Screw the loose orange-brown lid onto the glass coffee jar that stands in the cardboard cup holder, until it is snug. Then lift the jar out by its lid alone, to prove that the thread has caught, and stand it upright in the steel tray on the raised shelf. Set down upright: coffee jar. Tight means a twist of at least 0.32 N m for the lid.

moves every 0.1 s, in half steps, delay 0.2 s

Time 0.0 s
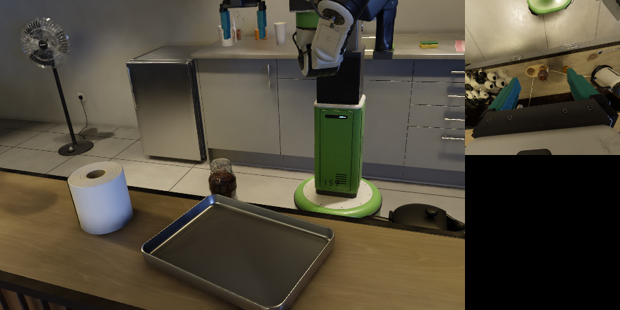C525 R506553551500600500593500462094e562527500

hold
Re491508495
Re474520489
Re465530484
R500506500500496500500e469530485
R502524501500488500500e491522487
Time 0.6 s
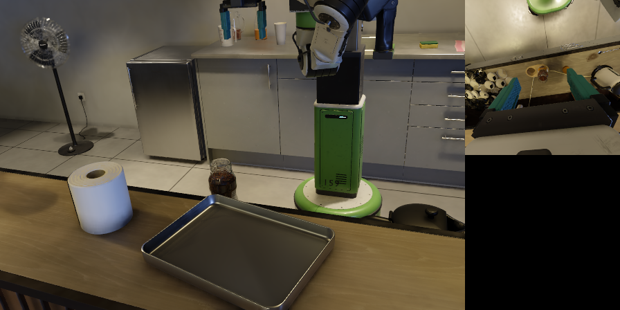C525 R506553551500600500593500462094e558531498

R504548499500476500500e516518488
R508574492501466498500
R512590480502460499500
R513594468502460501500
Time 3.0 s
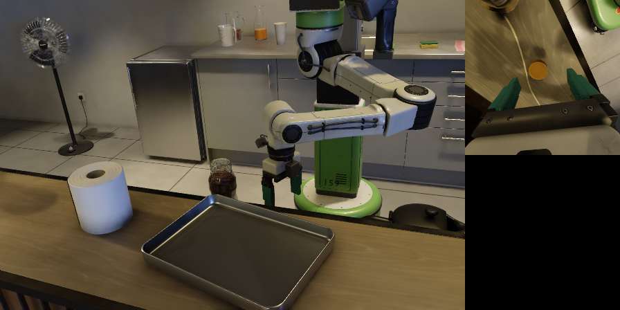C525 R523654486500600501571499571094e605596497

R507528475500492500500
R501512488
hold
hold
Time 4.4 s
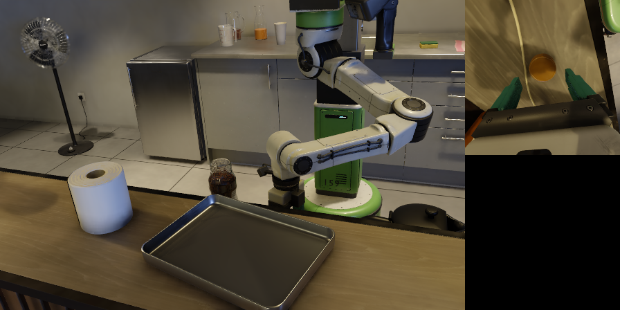C525 R524670481500600499566500575080e604604499

R500540500
R500528500
R499514502
hold
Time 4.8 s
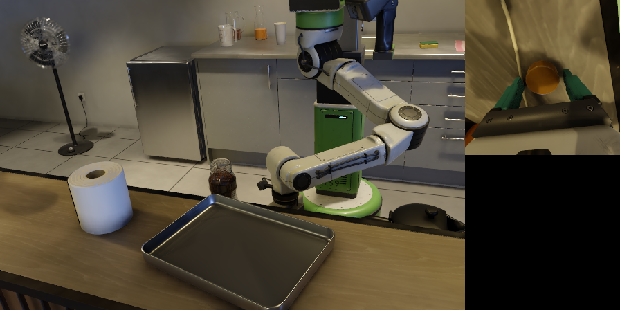C525 R523679481500600500566500575080e603609500

hold
R500498500500500500467
hold
hold
R500500500
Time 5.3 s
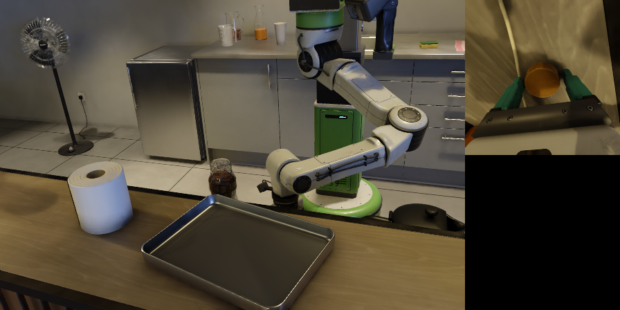C525 R523679482500600500566500575078e603609501

hold
hold
hold
hold
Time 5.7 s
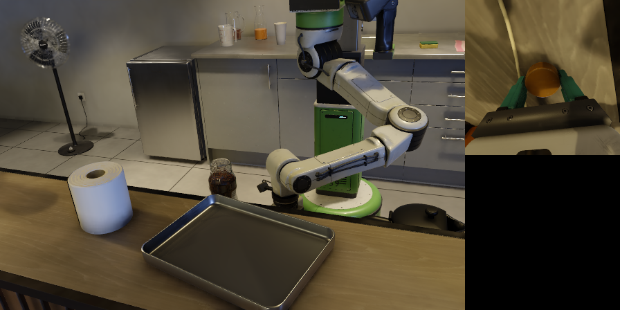C525 R523679481500600500566500575064e603609501

R498480501
R497458503
R496432507e503464488
R495416509e502454486
R493404511e500450485
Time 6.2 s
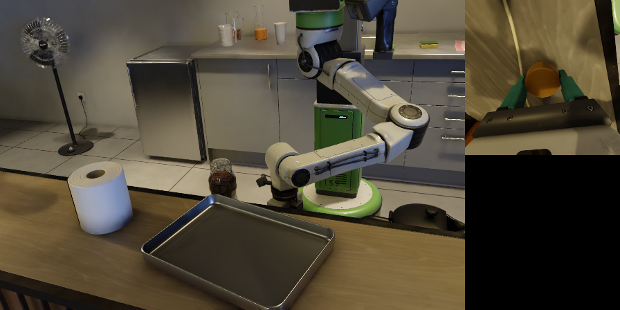C525 R523671482500600499566501575064e603605499

R491400512e496450484
R487400517502500501500e492448483
R483404524e486450484
R478408535e476452483
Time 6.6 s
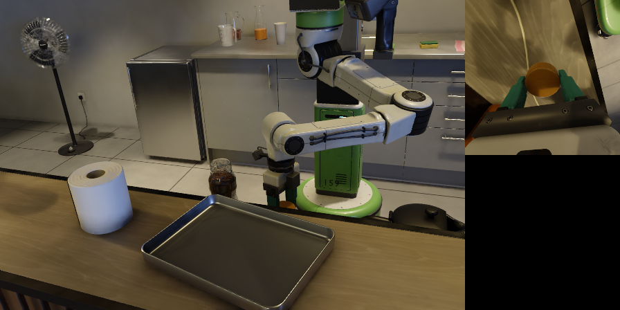C525 R520648486500600500566500575064e603594496

R471414544e470460481
R463422552e454476479
R457430561e448466478
R452442570e442446478
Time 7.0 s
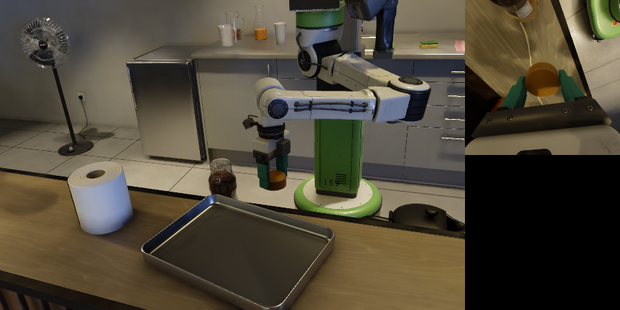C525 R515632494500600500566500575064e596586492

R451454574
R451466572
R455476565e443446489
R466484549e454452494
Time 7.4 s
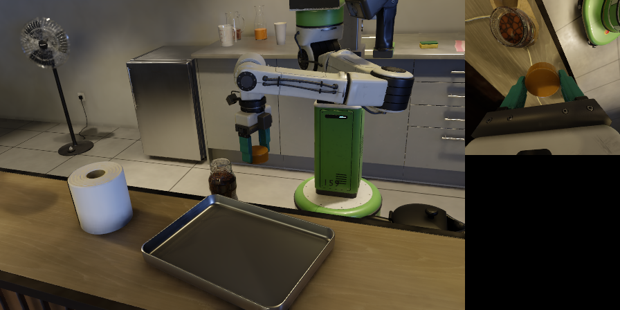C525 R503621510500600500566500575064e583577488

R478490534e470478496
R488496515
hold
R500500500
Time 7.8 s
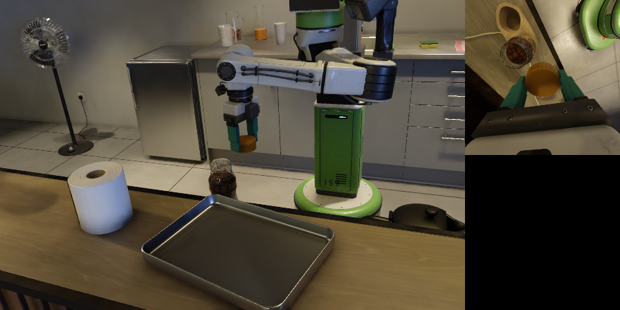C525 R499619516500600500566500575064e575571487

hold
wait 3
R480500497
R461502491
R439504488
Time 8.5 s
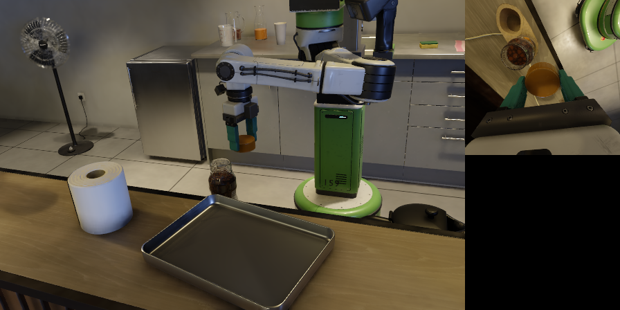C525 R499619516500600500566500575064e574571486

R430506483498500499500
R438516485
R459526491
R480530497
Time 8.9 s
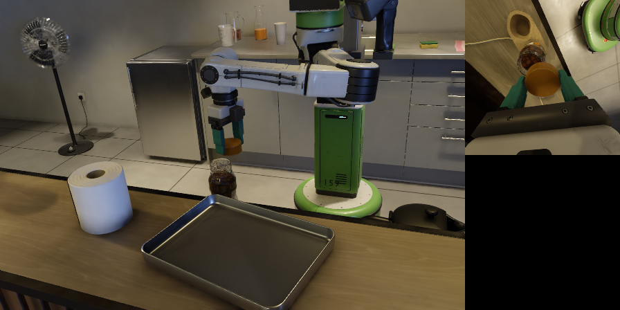C525 R486620513500600500566500575064e561571486

R494526500
hold
R500504500
hold
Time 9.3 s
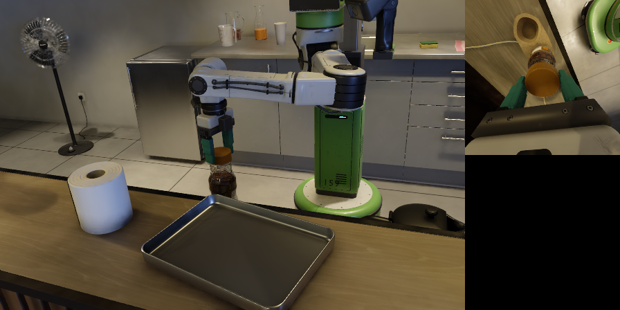C525 R482626512500600500566500575064e559575486

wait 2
R499500502
R499502502
R500506500
R502510501
R502510501
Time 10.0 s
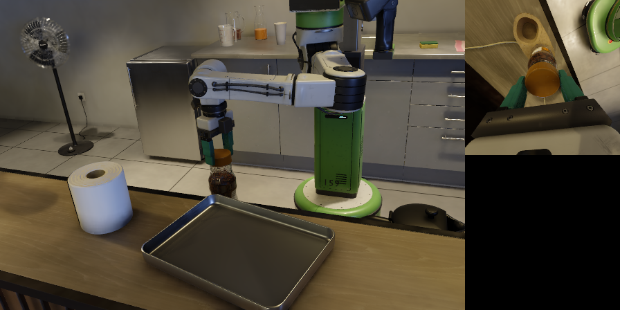C525 R482627512500600500566500575064e559575486

R500510500e500502500
R500512500
R500512500
R499512502
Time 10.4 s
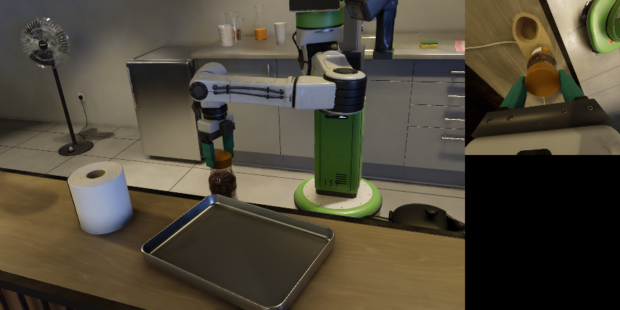C525 R482629512500600500566500575064e560576486

R499510502
R500510500
R500510500
R500510500
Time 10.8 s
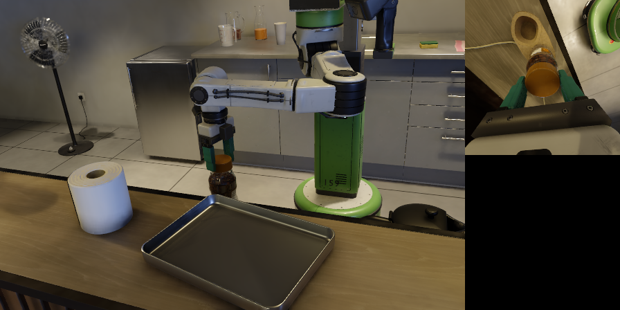C525 R482632513500600500566500575064e560578485

R500500500
hold
hold
hold
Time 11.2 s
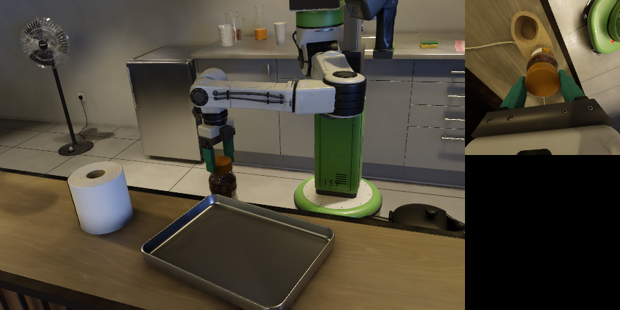C525 R482632512500600500566500575064e559578485

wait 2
R501500502500508500500
R501506502500532500500
R500510500500558500500
R500512500501576498500
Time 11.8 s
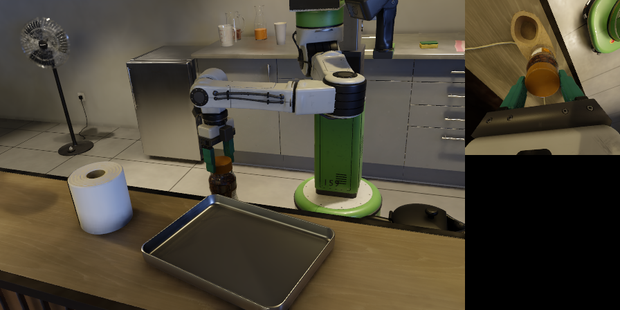C525 R482632513500600499573501569064e560578485

R500512500501584498500
R502512501500588500500
R502514501500588500500
R500514500501588498500
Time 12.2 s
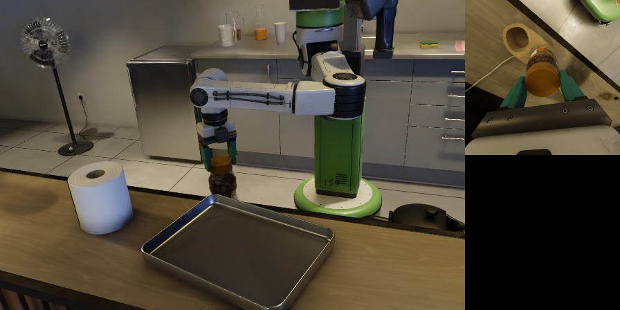C525 R482632513500600500597500525064e560580486

R500512500501588498500
R502512501501590498500
R502512501500590500500
R502514501500588500500
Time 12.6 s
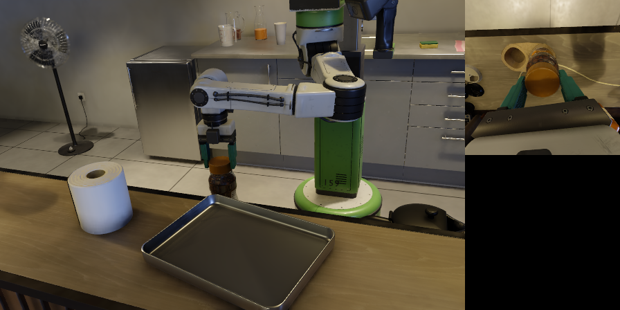C525 R482632513500600500593500462064e559581486

R500514500501588498500
R500512500501590498500
R500512500501590498500
R502514501500588500500
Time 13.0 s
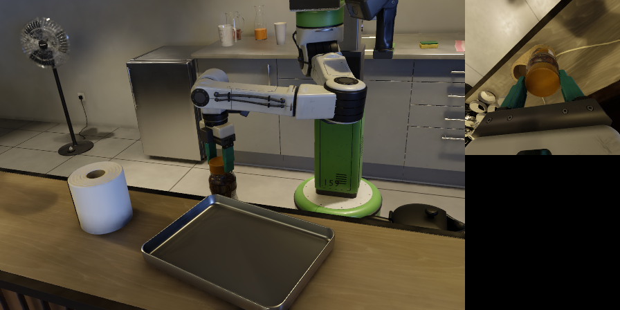C525 R482632513500600500551500414064e559582486

R502514501500588500500
R500514500498590499500
R500512500499590498500
R500512500501588498500
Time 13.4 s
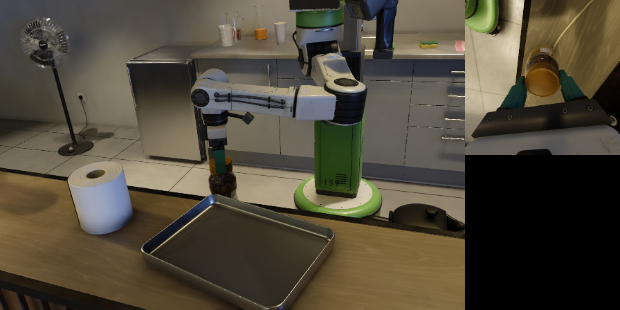C525 R482633513499600500489500401064e560583486

R501514498500588500500
R502514501500588500500
R502512501498590499500
R500512500498590499500
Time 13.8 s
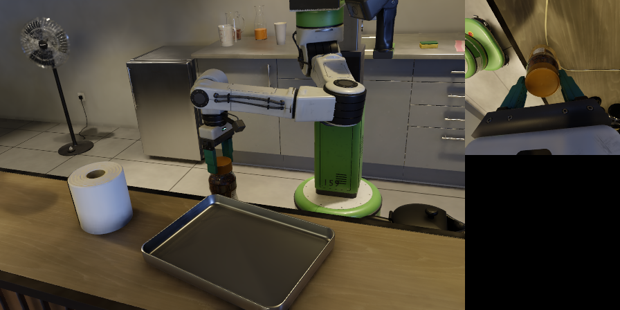C525 R482633512500600500432500427064e559583486

R500512500500588500500
R500514500500586500500
R500514500500572500500
R500512500500554500500
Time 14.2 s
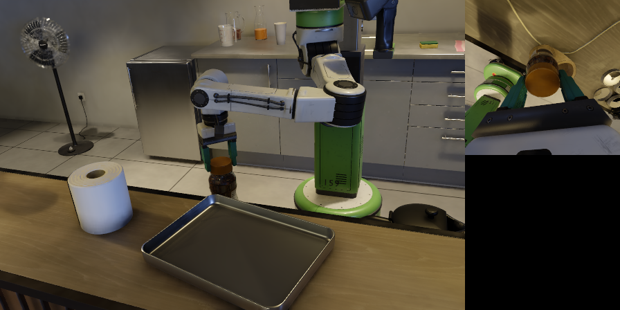C525 R482633512500600500402500482064e559584486

R500512500500530500500
hold
hold
R500514500500502500500
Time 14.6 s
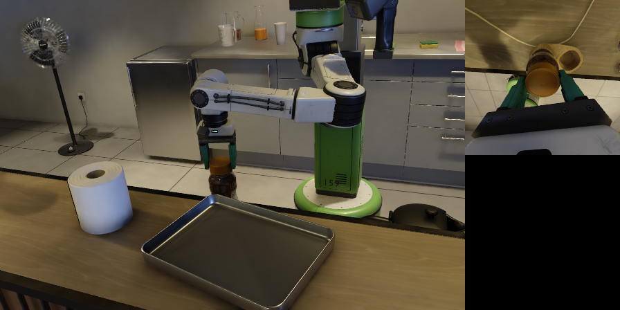C525 R482633512500600500401500515064e559584486

R500518500500510500500
R500524500500516500500
R500526500500524500500
R502528501500530500500
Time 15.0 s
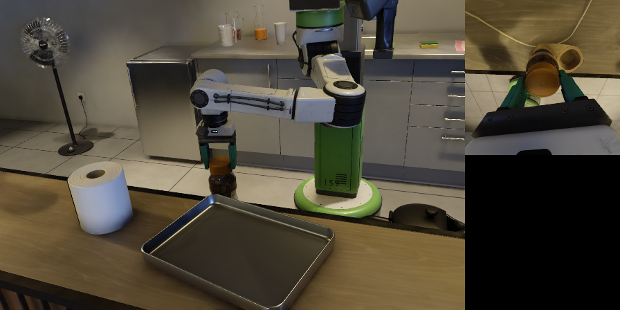C525 R482633512500600500402500520064e559584486

R502528501500534500500
R500530500500534500500
R500530500500532500500
R500530500500532500500
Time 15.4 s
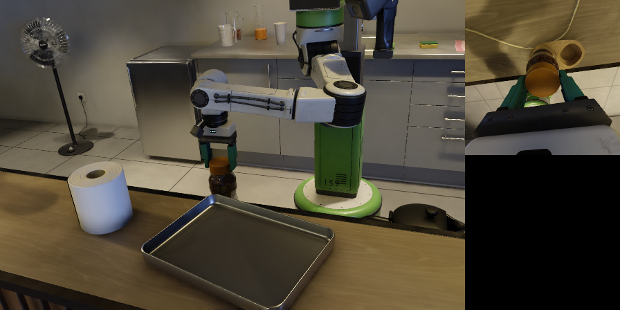C525 R482633512500600500408500540064e559584486

R502528501500530500500
R502530501500526500500
R500530500500520500500
R501530498500514500500
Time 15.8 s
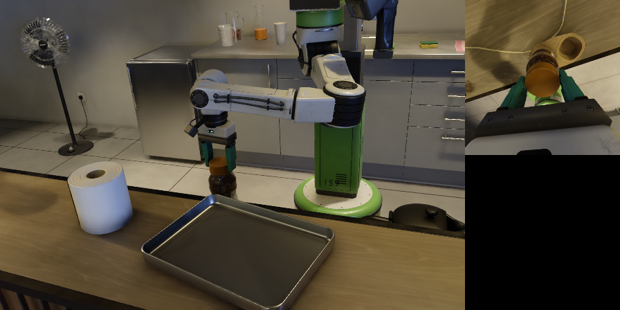C525 R482633513500600500418500557064e559584486

R501528498500510500500
R501530498500510500500
R501530498500510500500
R501530498500510500500
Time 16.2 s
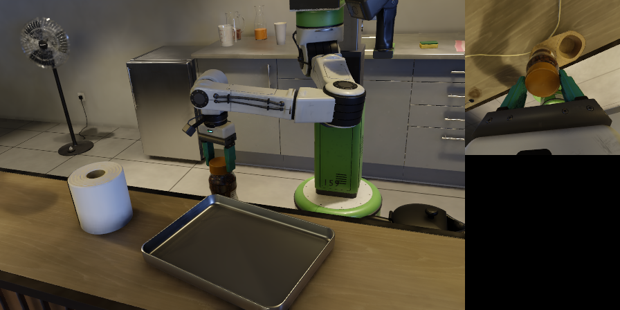C525 R482633513500600500422500563064e559584486

R501530498499510502500
hold
R498500499500498500500
hold
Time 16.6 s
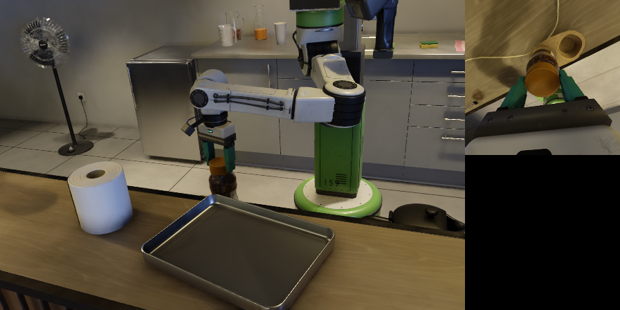C525 R482633513500600500425500567064e559584486

hold
hold
hold
R500502500500500500516
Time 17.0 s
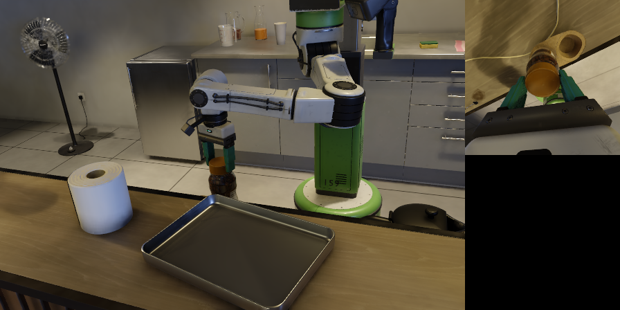C525 R482633512501600500425501566064e559584486

hold
hold
hold
R500500500
hold
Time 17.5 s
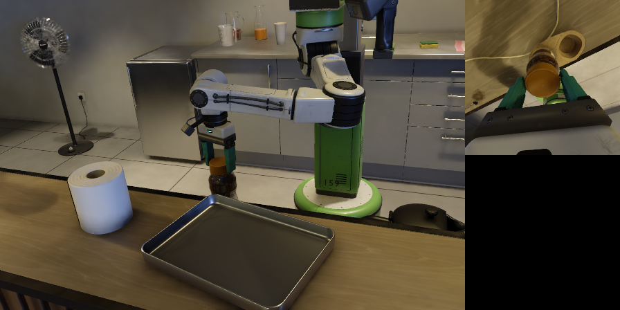C525 R482633512501600500425501566078e559584486

hold
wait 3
R500500500498500501500
R500502500490500508500
R499502498481500518500
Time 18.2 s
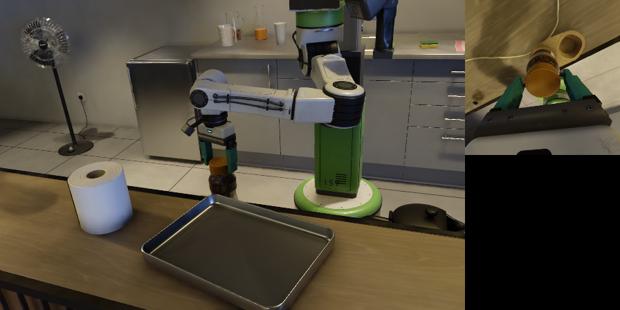C525 R482633512500600499425501566080e559584486

R497504497472500526500
R497504497465498530500
R497502497463498529500
R497500495464498532500
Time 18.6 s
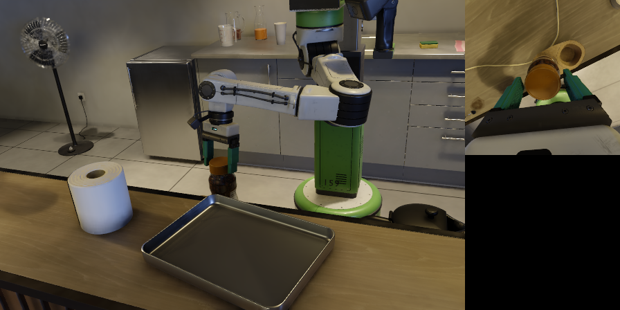C525 R481634512484597480424501565080e564583486

R497502495464498532500
R499502498464500532500
R498498499465500530500
R498498499468498526500
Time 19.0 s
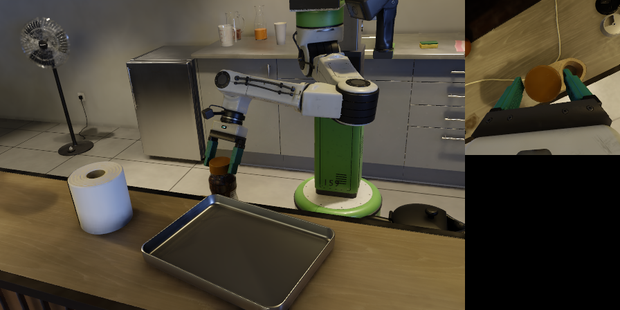C525 R480634511463582456423500564080e567584486

R498498499476500520500
R500498500484500514467
hold
hold
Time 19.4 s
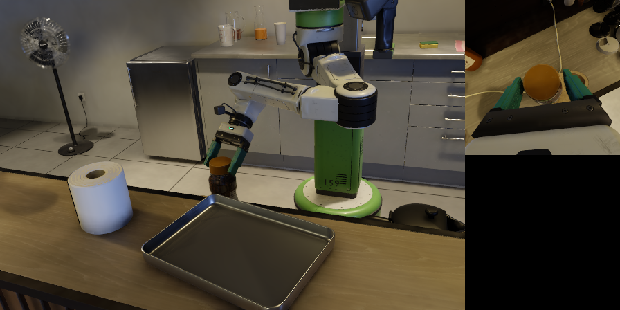C525 R480634511451565441423500564080e567586486

R500500500500500500500
hold
hold
hold
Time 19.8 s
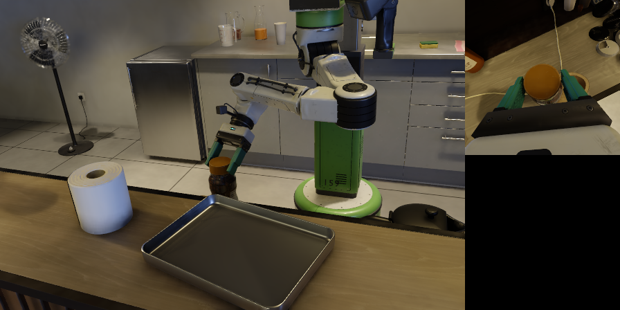C525 R480634511451565441423500564065e566586486

hold
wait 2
R500476500
R501450496499498502500
R502422486
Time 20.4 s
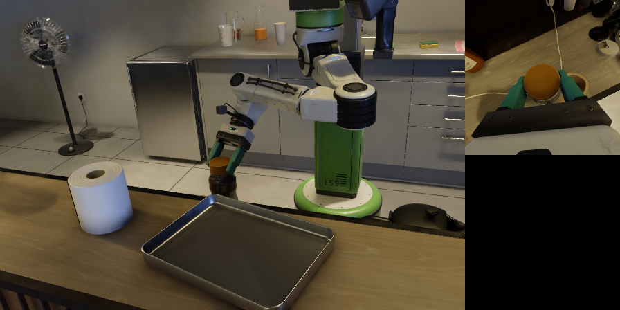C525 R480633511451565442423500564064e566585486

R505406474498498501500
R506400454498496499500
R508406440500494500500
R510410432499492502500
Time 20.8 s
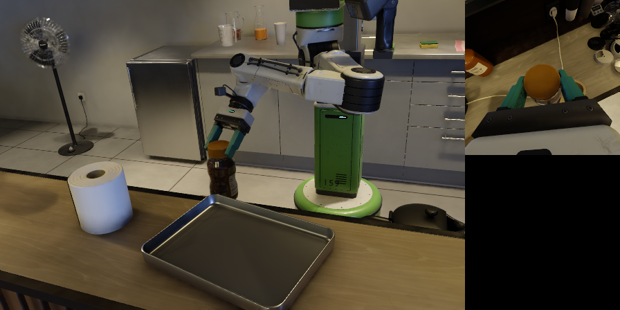C525 R481615505452565440422500562064e572573486

R513412431498492501500
R513412431498492501500
R511412430499494502500e532484511
R510412432499494502500e522508504
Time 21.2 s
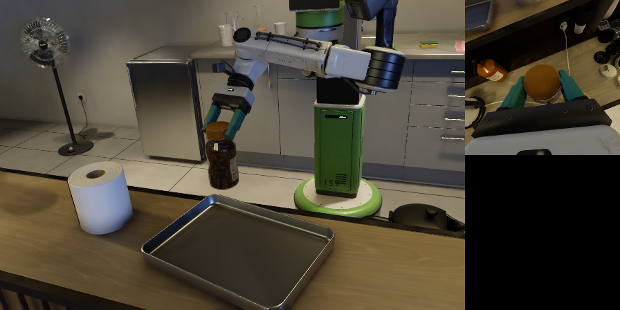C525 R484596491456565438418500558064e583564489

R511414430500492500500e505522497
R513416429498492499500e504506499
R512418427498492501500e502494501
R511424420498492501500e499486502
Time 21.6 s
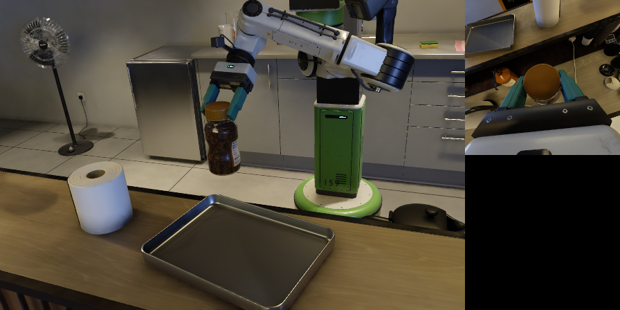C525 R486578475459565436416500554064e585565489

R511432416500492500500
R510440409498492499500
R512448404498492501500
R511462399498492501500
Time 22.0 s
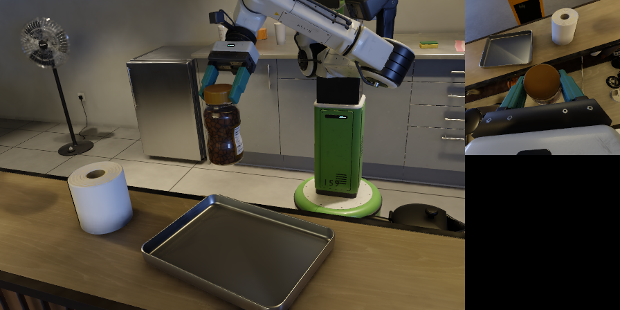C525 R489564457463565433413500549064e584561489

R512472395499492502500
R511484393500492500500
R511492393498492499500
R509500392498492501500
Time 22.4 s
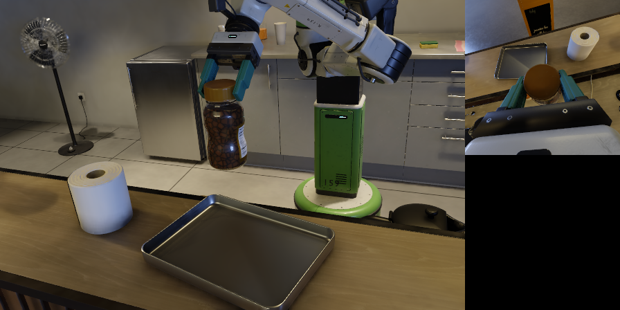C525 R491558435467565432410500543064e581560489

R509506392498492501500
R509510392498492499500
R508508394498494499500
R506506400498494501500
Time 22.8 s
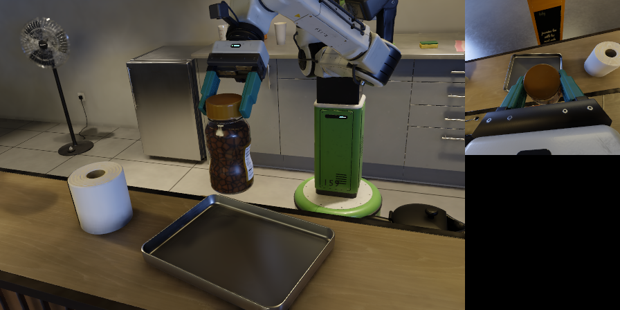C525 R493560411471565430408500538064e574561488

R506506410498494501500
R503504435
R501500457498496499500
R499496479
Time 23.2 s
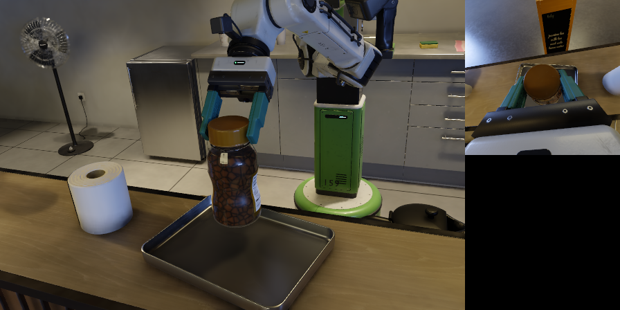C525 R495562392473565429406500535064e564560487

hold
hold
hold
hold
hold
